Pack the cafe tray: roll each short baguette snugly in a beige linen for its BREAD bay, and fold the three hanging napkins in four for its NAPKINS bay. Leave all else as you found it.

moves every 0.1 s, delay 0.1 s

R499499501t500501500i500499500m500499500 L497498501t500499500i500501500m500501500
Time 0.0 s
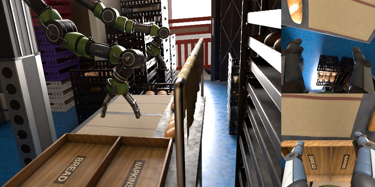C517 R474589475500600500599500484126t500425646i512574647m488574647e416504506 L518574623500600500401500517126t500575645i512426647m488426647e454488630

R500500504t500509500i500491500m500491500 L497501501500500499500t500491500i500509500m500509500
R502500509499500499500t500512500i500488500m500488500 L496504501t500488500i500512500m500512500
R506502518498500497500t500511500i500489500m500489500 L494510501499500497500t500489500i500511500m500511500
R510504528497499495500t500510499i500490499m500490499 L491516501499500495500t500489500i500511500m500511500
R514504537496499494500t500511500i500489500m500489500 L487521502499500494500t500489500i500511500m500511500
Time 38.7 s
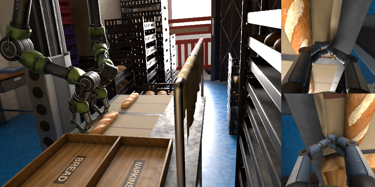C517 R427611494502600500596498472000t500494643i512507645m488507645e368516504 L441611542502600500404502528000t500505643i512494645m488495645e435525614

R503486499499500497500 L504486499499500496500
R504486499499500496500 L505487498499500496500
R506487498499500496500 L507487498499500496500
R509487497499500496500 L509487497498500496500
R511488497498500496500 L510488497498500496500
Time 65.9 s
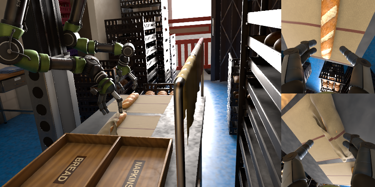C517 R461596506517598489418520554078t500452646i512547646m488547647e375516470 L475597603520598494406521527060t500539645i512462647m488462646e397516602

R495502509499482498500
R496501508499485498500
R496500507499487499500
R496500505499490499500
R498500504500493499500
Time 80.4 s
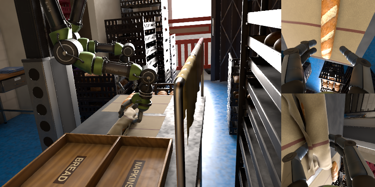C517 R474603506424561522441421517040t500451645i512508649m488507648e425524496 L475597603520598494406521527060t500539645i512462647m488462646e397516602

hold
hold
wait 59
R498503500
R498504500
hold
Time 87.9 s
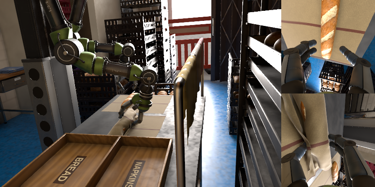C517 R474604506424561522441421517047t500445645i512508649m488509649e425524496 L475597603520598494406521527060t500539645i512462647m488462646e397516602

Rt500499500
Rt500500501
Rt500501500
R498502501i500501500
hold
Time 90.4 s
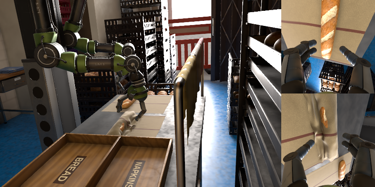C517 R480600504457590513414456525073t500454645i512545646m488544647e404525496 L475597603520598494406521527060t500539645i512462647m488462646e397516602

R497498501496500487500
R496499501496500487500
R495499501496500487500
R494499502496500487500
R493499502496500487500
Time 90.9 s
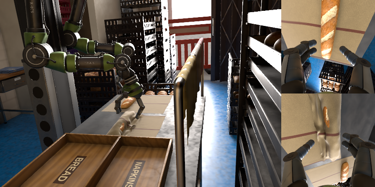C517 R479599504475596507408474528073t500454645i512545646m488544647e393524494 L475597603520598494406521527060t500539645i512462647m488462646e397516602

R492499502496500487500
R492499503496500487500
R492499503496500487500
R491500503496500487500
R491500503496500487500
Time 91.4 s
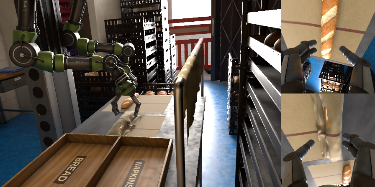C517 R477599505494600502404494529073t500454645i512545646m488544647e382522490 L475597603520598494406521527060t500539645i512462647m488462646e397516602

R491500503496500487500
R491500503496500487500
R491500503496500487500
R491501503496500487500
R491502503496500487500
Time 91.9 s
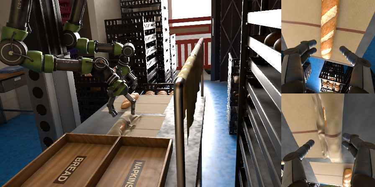C517 R473599506513599496405514529073t500454645i512545646m488544647e374518482 L475597603520598494406521527060t500539645i512462647m488462646e397516602

R491504502496500488500
R491507502496500488500
R492509503497500489500
R493511503497500489500
R496511502497500490500
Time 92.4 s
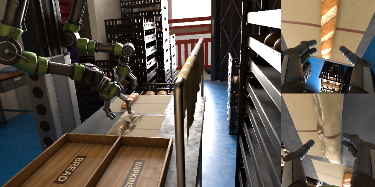C517 R470601506531595490409532527073t500454645i512545646m488544647e373516472 L475597603520598494406521527060t500539645i512462647m488462646e397516602

R498511501498500492500
R500511501499500495500
R502512500
R503512499
R503510499
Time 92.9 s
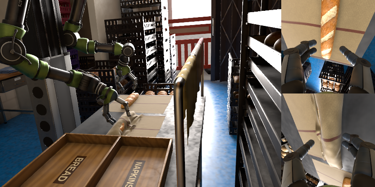C517 R469605507540591488413542526073t500454645i512545646m488544647e378516469 L475597603520598494406521527060t500539645i512462647m488462646e397516602

R502508499
hold
R501502500
hold
hold
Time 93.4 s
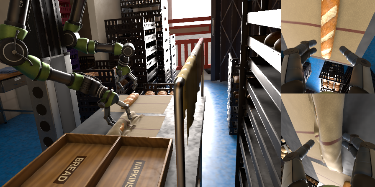C517 R470609506540591488413542526073t500454645i512545646m488544647e379517471 L475597603520598494406521527060t500539645i512462647m488462646e397516602

hold
Rt500504500i500496500m500496499
R499501500t500512500i500488500m500489499
Rt500512500i500488500m500488500
R499501501t500512500i500488500m500488500
R499501501t500504500i500497500m500497500
R499501501t500513497i500490498m500489498
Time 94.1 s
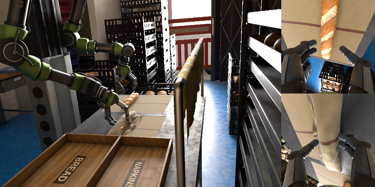C517 R470609507540591488413542526048t500467646i512532647m488533647e379517471 L475597603520598494406521527060t500539645i512462647m488462646e397516602

Rt500503500i500498500m500498500
R499502500t500514496i500490498m500490498
Rt500523493i500483496m500483496
R498503500t500526491i500481495m500481495
Rt500525492
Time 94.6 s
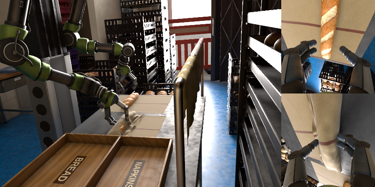C517 R470609507540591488413542526046t500469645i512531646m488531646e379517471 L475597603520598494406521527060t500539645i512462647m488462646e397516602

hold
R499504500
Ri500482496
hold
hold
hold
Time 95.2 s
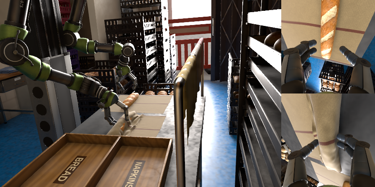C517 R469609507541591488413542526045t500468645i512530646m488531646e379517470 L475597603520598494406521527060t500539645i512462647m488462646e397516602

hold
hold
Ri500483496
Rt500525492m500483496
Ri500484496
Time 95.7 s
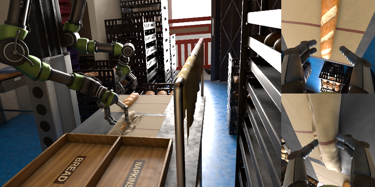C517 R469609507540591488413542526044t500468645i512529646m488530645e379517470 L475597603520598494406521527060t500539645i512462647m488462646e397516602

hold
hold
Rt500524493m500484497
Rt500523494i500487497m500485497
Ri500486497 L501500500
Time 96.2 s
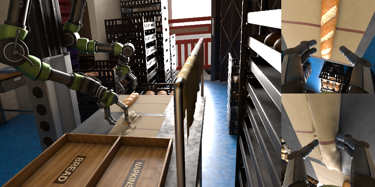C517 R469609507540591488413542526044t500468645i512528645m488530646e379517470 L475597603520598494406521527060t500539645i512462647m488462646e397516602

Rt500524493m500484496
Ri500485497
Rt500522494i500487497m500486497
Rm500485497
Rt500519496i500490498m500488498
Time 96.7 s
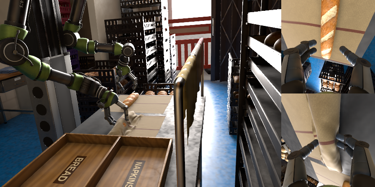C517 R469609507540591488413542526044t500468645i512528646m488530645e379517470 L475597603520598494406521527060t500539645i512462647m488462646e397516602

Ri500489498
Rt500519495m500487498
Rt500520495
Rt500521494i500487497m500486497
Rt500522494m500485497
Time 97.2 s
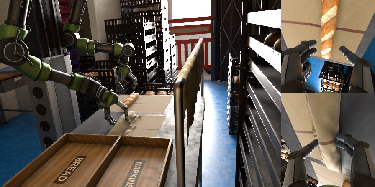C517 R469609507541591488413542526045t500468645i512529646m488531646e379517470 L475597603520598494406521527060t500539645i512462647m488462646e397516602

Rt500523494i500486497m500484497
Rt500523493i500485496m500483496
Rt500524493
Rt500523493
hold
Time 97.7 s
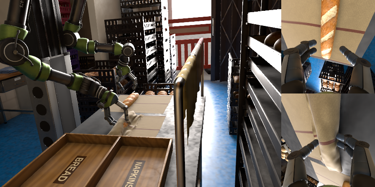C517 R469609507541591488413542526045t500468645i512529646m488531646e379517470 L475597603520598494406521527060t500539645i512462647m488462646e397516602

Rt500524493i500484496
Rt500525493m500483496
hold
Rt500524493
hold
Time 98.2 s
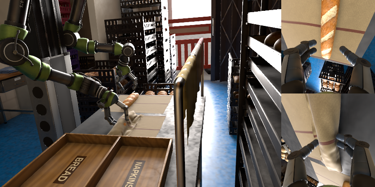C517 R469609507540591488413542526045t500468645i512529646m488530646e379517470 L475597603520598494406521527060t500539645i512462647m488462646e397516602

hold
hold
hold
hold
hold
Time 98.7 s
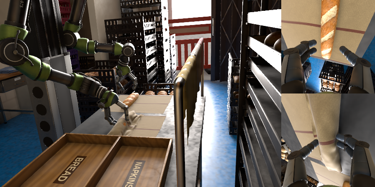C517 R470609507541591488413542526044t500468645i512529646m488530646e379517470 L475597603520598494406521527060t500539645i512462647m488462646e397516602

hold
hold
hold
hold
hold
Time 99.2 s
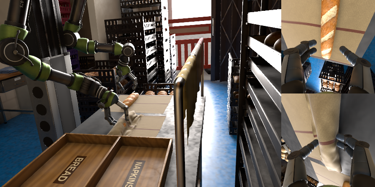C517 R469609507540591488413542526045t500468645i512529646m488530646e379517470 L475597603520598494406521527060t500539645i512462647m488462646e397516602

hold
hold
hold
hold
hold
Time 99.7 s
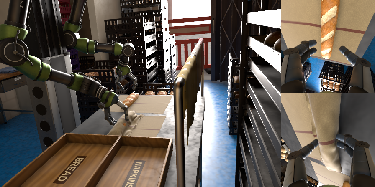C517 R469609507540591488413542526044t500468645i512529646m488530646e379517470 L475597603520598494406521527060t500539645i512462647m488462646e397516602

hold
hold
hold
Rt500525493
hold
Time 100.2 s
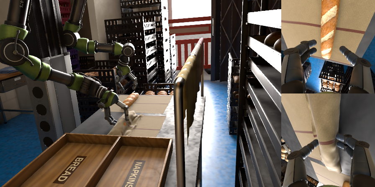C517 R469609507540591488413542526044t500468645i512528646m488530646e379517470 L475597603520598494406521527060t500539645i512462647m488462646e397516602

hold
R500503499500500502500
R501502499501500505500
R503502498502500509500
R504501498504500512500
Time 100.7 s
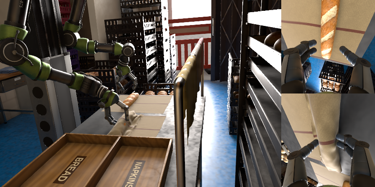C517 R470609507537592489412539527044t500468645i512528646m488530646e379517471 L475597603520598494406521527060t500539645i512462647m488462646e397516602

R505501497505500514500t500524493
R506500497505500515500
R506500497505500515500t500523493
R506501497505500515500i500485497
R506501497505500515500t500520495m500484497
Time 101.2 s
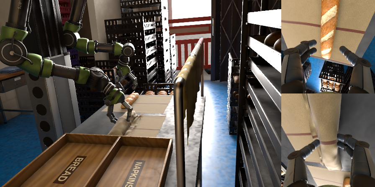C517 R472608506518598495406519528042t500471644i512529646m488530646e376518480 L475597604520598494406521527060t500539645i512462647m488462646e397516602

R506501498505500515500i500486497
R505501498504500513500t500517496m500484497
R503502499503499510500t500515496i500486497m500485496
Rt500513497i500487497m500485496
R500503499t500509499i500489498m500488498
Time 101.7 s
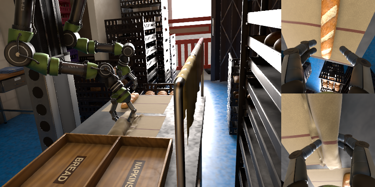C517 R474608506500600500404500529038t500475643i512530646m488531647e379521487 L475597604520598494406521527060t500539645i512462647m488462646e397516602

Rt500505500i500492498m500492498
Rt500501501i500495499m500495499
hold
hold
hold
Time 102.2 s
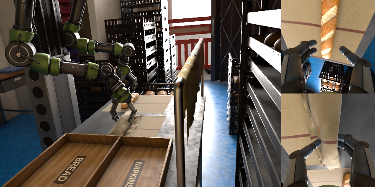C517 R474608506499600500404499528040t500473644i512529646m488530647e380521488 L475597604520598494406521527060t500539645i512462647m488462646e397516602

R499502500
hold
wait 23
Rt500499501i500500499m500499500
Rt500491501i500507500m500506500
Rt500486501i500511500m500510500
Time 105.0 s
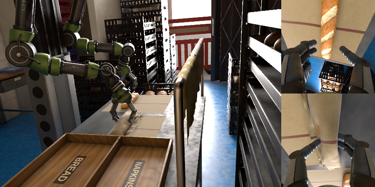C517 R474608506499600500404499528042t500471645i512530646m488530647e380521488 L475597603520598494406521527060t500539645i512462647m488462646e397516602

Rt500487500m500510500
Rt500492500
R499499500t500497500i500503500
hold
hold
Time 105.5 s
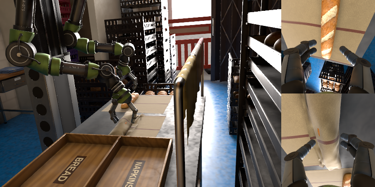C517 R473608506499600500404499528066t500458646i512540646m488540647e380521488 L475597603520598494406521527060t500539645i512462647m488462646e397516602

R500498500
R500496500
R501492500
R501488500
R501486499
R501485499
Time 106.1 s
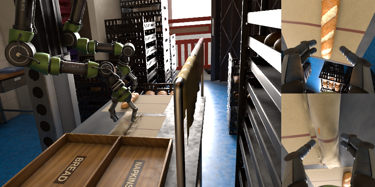C517 R474606506499600500404499528066t500458646i512541646m488541647e379521488 L475597603520598494406521527060t500539645i512462647m488462646e397516602

R501485499
R502485500
R502485500
R501486500
R501490500
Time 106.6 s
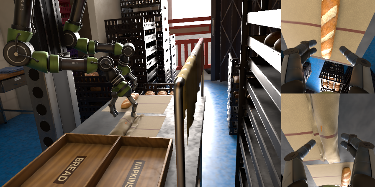C517 R474600505499600500404499528066t500458646i512541646m488541647e378520488 L475597603520598494406521527060t500539645i512462647m488462646e397516602

hold
hold
hold
R500501500
R500505500e501505500 L500504500e500505500
R500510500e500510500 L500509500e500510500
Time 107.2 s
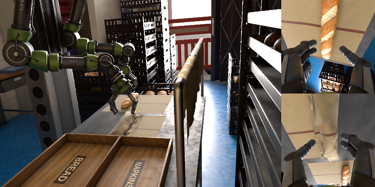C517 R475597505499600500404499528066t500458646i512541646m488541647e378520488 L475597603520598494406521527060t500539645i512462647m488462646e397516602

R499512500e500513500 L500512500e500513500
L500509500
hold
R500501500
hold
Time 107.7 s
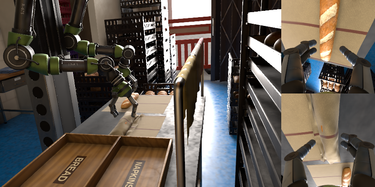C517 R474601505499600500404499528066t500458646i512541646m488541647e378524488 L475600603520598494406521527060t500539645i512462647m488462646e397519602

hold
hold
R499499499500502501500t500499500i500501500m500501500 L501499499t500503500i500496500m500497500
R499499498500505502500 L502499497t500504500m500496500
R499499496500509503500 L505498494500500499500
R499499495499512504500m500501500 L508498490i500498500
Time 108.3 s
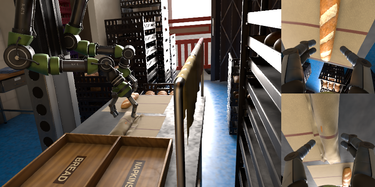C517 R474601505498600500405498530067t500457646i512541646m488541647e378524488 L475600603520598494406521528064t500541645i512460647m488460646e397519602

R498499494499516505500 L511498487501500498500
R498498493499520506500 L513498484501499498500
R497498492499524507500 L514498480500499498500
R498497491499527506500 L514497477500500498500
R498497491499530506500 L515498474500500497500
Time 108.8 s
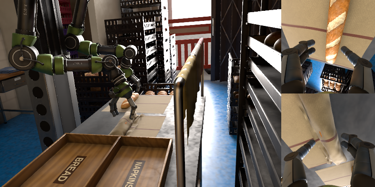C517 R473600502491600501415491553068t500457646i512541646m488542646e382525489 L480599598523597495407523527067t500543645i512458647m488458646e401521607

R499496492499532505500 L515498472
R501496493499533504500 L515499470499500498500
R502496493498533503500 L514499469499500498500
R504496493498533502500 L513499469
R505496493498533501500 L512499469499500499500
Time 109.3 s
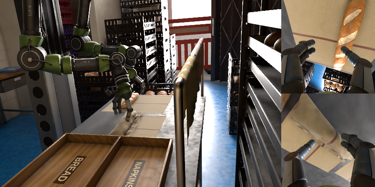C517 R473599499486599506449488585068t500457646i512541646m488542646e389527492 L487599586526596496407526527067t500543645i512458647m488458646e409524613

R508496493498533499500 L512499469499500499500
R510496493497533498500 L511499469
R513496491496533496500 L511498469498500499500
R515496490496533495500 L510498468
R518497488496532493500 L510498469498501500500
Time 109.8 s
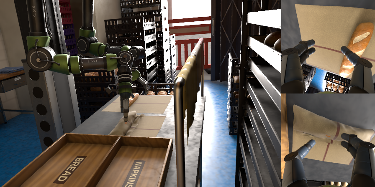C517 R477597496490599509490490599068t500457646i512541646m488542646e397528494 L492598574527596495408528527067t500543645i512458647m488458646e419526613

R521497486495532492500 L511498468498501500500
R523497485495532491500 L511498469
R523498484496532491500 L511498469498501500500
R521500484497532491500 L511498469
R518502484499532491500 L511499469
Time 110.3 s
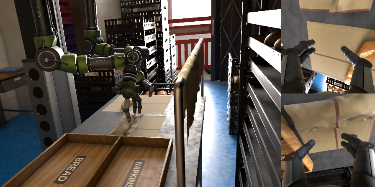C517 R487596490506600503541494591068t500457646i512541646m488542646e405529496 L498598559528596493408529527068t500543645i512458647m488458646e429528609

R516502485500532492500 L510501469499500501500
R514504486501532493500 L509503468499500502500
R513505486502533494500 L509504468
R510506486503533495500 L509505468500501502500
R509506486504533496500 L509506469500501503500
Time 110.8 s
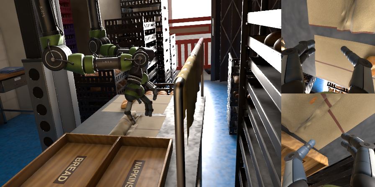C517 R495598484518598498578488562068t500457646i512541646m488542646e413529496 L503599545526596491408528527068t500543645i512458647m488458646e439529601

R507507487504533497500 L509507469500500503500
R505507488505532498500 L509507470501500503500
R503507489505531499500 L509506471501500503500
R502506489505528499500 L509505473501500503500
R501505490505526500500 L509505476501500503500
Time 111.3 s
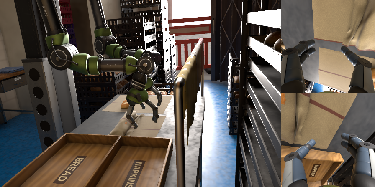C517 R498601478520598495597481517068t500457646i512541646m488542646e419528495 L507602532522597492407523528068t500543645i512458647m488458646e450527591

R500505492505523500500 L509504479501500503500
R501504494504521500500 L509502482501500503500
R500503495504517501500 L508501485501499502500
R500502496503514501500 L507500488501499502500
R499501497502511501500 L505500492
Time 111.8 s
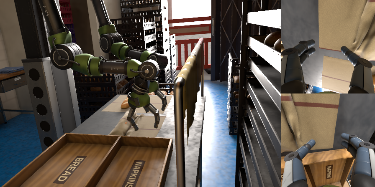C517 R499603474518598494597481485068t500457646i512541646m488542646e423527493 L511604524518598494406519528068t500543645i512458647m488458646e459524581

R499501498502508500500 L503500495
L502500497
hold
hold
L499499501
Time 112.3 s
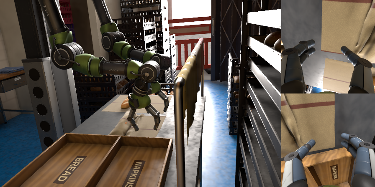C517 R499604473516599496594483472068t500457646i512541646m488542646e424527492 L513604520517599495405517527068t500543645i512458647m488458646e462523578

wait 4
R499499501 L499499501
L499499502
hold
hold
hold
R499501501500500501500 L499501500500500501500
R499502501 L499502500
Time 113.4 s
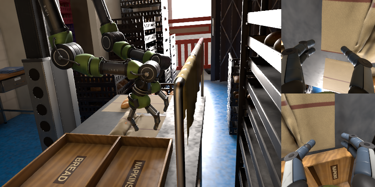C517 R499604473516599496594483472068t500457646i512541646m488542646e424527492 L513604521517598495405517527068t500543645i512458647m488458646e462523578

R499505500500500502500 L499504500501500502500
R499508500500500503500 L499506500501500503500
R499509499501500504500 L499507500502500504500
R499509499501500504500 L499508501501501504500
R499509499501500504500 L500508501501501504500
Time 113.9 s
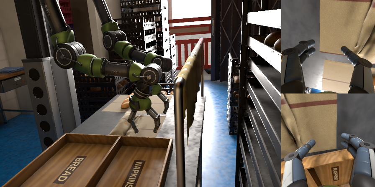C517 R498607473512599496595487472068t500457646i512541646m488542646e427527491 L512606521512599497405513528068t500543645i512458647m488458646e464522576

R498509500501500504500 L500508501501500504500
R499507501501500505500 L499507500502500505500
R499506501501500505500 L499507500502500505500
R500505501501500505500 L499507500501500505500
R500504500502500504500 L500506500501500504500
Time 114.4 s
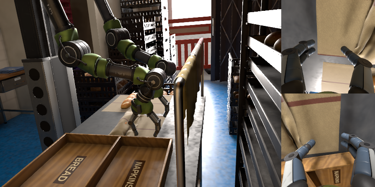C517 R498611473505600498596494471068t500457646i512541646m488542646e432525490 L513610520506600499404506528068t500543645i512458647m488458646e469519572

R500504500502500504500 L500506501501500504500
R499504500501500504500 L500505501501500504500
R500505501501500503500 L499506501501500503500
R499505501 L499505501501500502500
R500504501500500501500 L499505501
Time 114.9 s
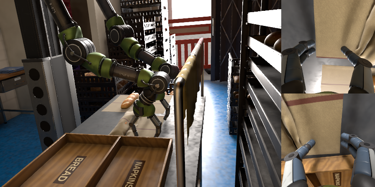C517 R498613473500600500596500471068t500457646i512541646m488542646e437524488 L513613520500600500404500528068t500543645i512458647m488458646e474515568

R499503501 L499504501
R499502501
hold
hold
Ri500501501
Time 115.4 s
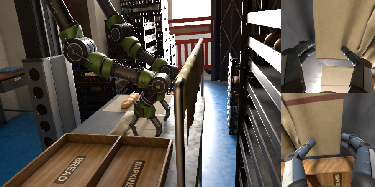C517 R498614473499600499596500471068t500457646i512542646m488542646e439523488 L513614520500600500404500528068t500543645i512458646m488458646e476513566

Lm500500501
hold
Rt500508500i500492500m500492500 Lt500492500i500508500m500508500
R499501501500499500500t500512500i500488500m500488500 Lt500488500i500512500m500512500
R498501501t500512500m500488500 Lt500488500i500512500m500512500
R497501501500500499500t500512500i500488500m500488500 L498501502t500488500i500512500m500512500
R497501501t500512500i500488500m500489500 L497501502t500488500i500512500m500512500
